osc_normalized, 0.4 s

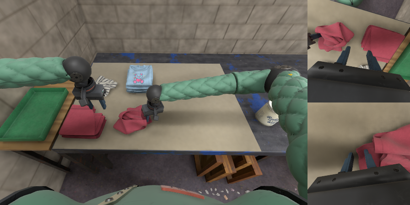R 550 19 839, -5 12 -99, -35 93 13, 33. L 506 260 1022, 0 -1 -100, 1 100 -1, 50. Base. Head 0 52. Camera 138 3 1521, 62 0 -79, 0 -100 0

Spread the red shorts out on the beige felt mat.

[-0.007, 0.034, -0.002, 0.079, 0.036, 0.000, 0.65, 0.000, 0.000, 0.000, 0.000, 0.000, 0.000, 0.09, 0.000, 0.000, 0.000, 0.000, 0.000]
